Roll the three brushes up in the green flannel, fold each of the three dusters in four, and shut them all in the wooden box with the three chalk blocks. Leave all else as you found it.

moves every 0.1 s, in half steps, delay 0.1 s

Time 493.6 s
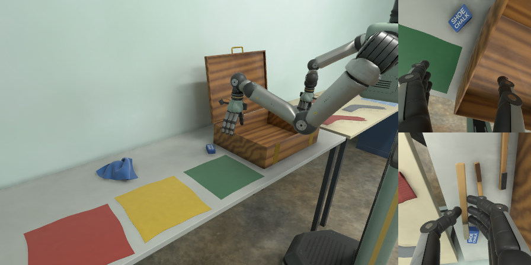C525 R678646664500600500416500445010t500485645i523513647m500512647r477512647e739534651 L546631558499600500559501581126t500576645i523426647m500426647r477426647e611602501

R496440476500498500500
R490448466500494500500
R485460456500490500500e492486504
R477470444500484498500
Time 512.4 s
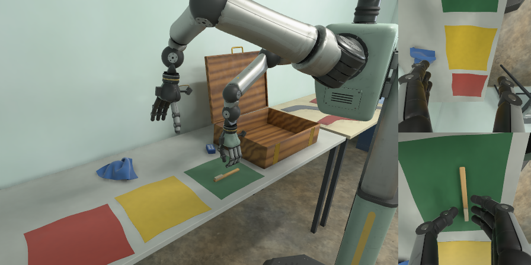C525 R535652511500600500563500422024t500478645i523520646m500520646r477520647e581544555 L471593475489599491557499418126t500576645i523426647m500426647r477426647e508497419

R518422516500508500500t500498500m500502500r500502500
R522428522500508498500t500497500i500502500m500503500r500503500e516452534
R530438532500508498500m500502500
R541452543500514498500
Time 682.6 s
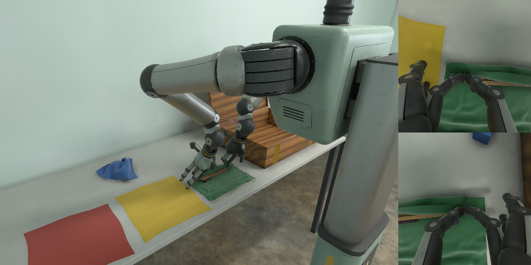C525 R537664526474591531577500564000t500491645i523578645m500508647r477578645e597549546 L501664496474591532574498567000t500509645i523422645m500493647r477422645e470549444

R502496496518500516500 L502496496518498516500
R504498494518500516500 L504498496520500516500
R504500494520500516500 L504500496520502516500
R504500494520500518500 L506500494518500518500
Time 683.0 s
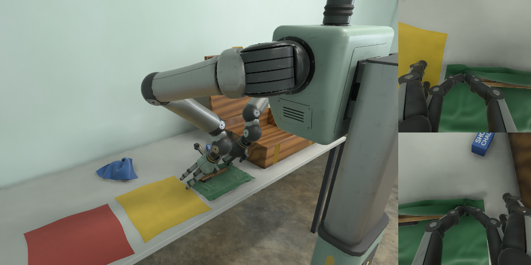C525 R537664526463581545577500564000t500491645i523578645m500508647r477578645e596554545 L501663496462581546574497567000t500509645i523422645m500493647r477422645e471555443

R504500496518500518500 L506500494518500518500
R504500494518500516500 L504500494518500516500
R506500496520500516500 L504502494518500516500
R506502494520500516500 L504502494518500516500
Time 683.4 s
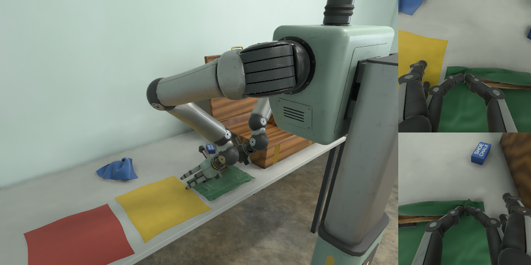C525 R538664525454569556577500564000t500491645i523578645m500508647r477578645e590556541 L502663495453569556575497566000t500509645i523422645m500493647r477422645e475560446

R504502494518500516500 L504500496518502518500
R506502496518502516500 L504500494518502518500t500475486
R506502496518502516500e471536464 L506502494518500516500
R504502496520500516500 L506504496520500516500
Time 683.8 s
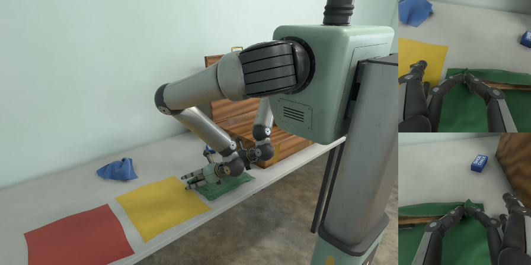C525 R539664525447554565577500564000t500491645i523578645m500508647r477578645e582561535 L502663494446554564576498565000t500509645i523422645m500493647r477422645e481566449

R500500494520500516500 L504502496520500518500
R504502494518502516500 L506502494518500516500
R506502496518500516500 L504502494518500516500
R504502496520500516500 L504500496518500518500
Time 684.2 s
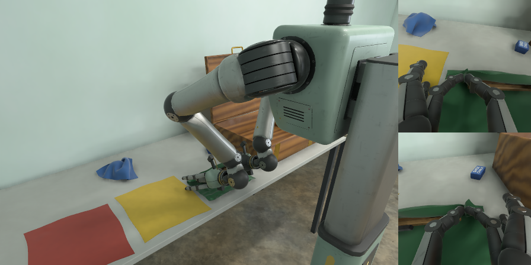C525 R539664524442540571577500564000t500491645i523578645m500508647r477578645e581568530 L503664494441540570576497565000t500508645i523422645m500493647r477422645e487571450

R504502496520500516500 L504502496518500518500
R504502496518500514500 L502502496516500516500e530536494
R502502496512500510500 L502500496510500510500
L504500498504500502500m500538474
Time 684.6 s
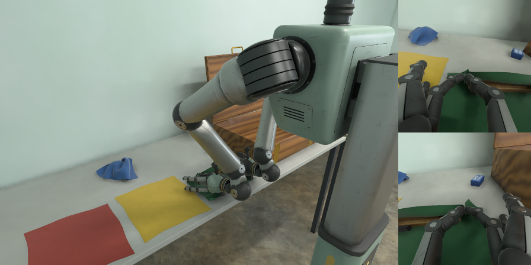C525 R539664523438522575577500564000t500491645i523578645m500508647r477578645e582578523 L503664493437522575577499564000t500508645i523422645m500492647r477422645e494579449

hold
hold
Lt500478487
R502498498 L500498498m500540472
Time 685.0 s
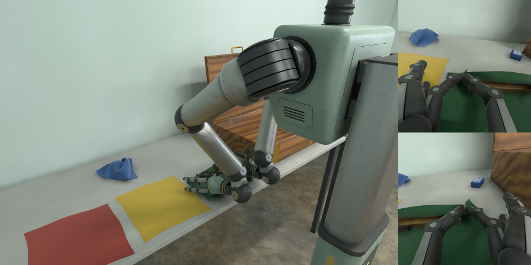C525 R539664523437521575577500564000t500491645i523578645m500508647r477578645e582579523 L503664493437521575576498564000t500505643i523422645m500490648r477422645e494579449

hold
hold
hold
hold
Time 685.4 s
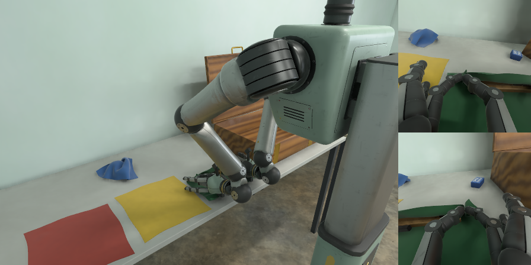C525 R539664523437521575577500564000t500491645i523578645m500508647r477578645e582579523 L503664493437521575577498564000t500505643i523422645m500490648r477422645e494579449

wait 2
Rt500524486i500501500m500464476r500501500 L502498498t500480488i500499499m500539473r500499499
R502496498t500517491i500508496m500474485r500508496 Lt500487493i500491496m500530483r500492496
Rt500503497i500517491m500493496r500517491 L502498496t500500499i500486492m500510494r500486492
R502496498t500499500i500515491m500500499r500518488 L504498496t500504502i500482489m500503498r500482489
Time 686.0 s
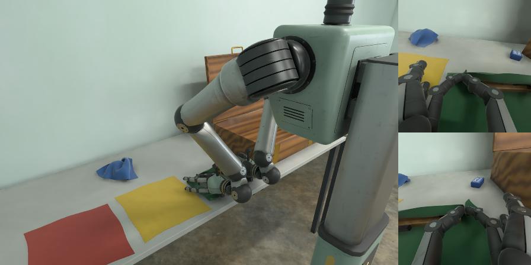C525 R539664523437521575577500564000t500491645i523582643m500508647r477582643e582579523 L503664493437521575577498564000t500505643i523418643m500490649r477418643e494579449

R504498496t500495500i500515490m500505500r500516488 L504498496t500508502i500487491m500499498r500484489
R504498494t500497500i500506495m500503500r500509492 L504498494t500506502i500487490m500501498r500488491
R504498492t500494500i500506495m500506500r500509492 L504498494t500509501m500497498r500492494
R504498492t500498500m500502500 L506496494t500502500m500499500
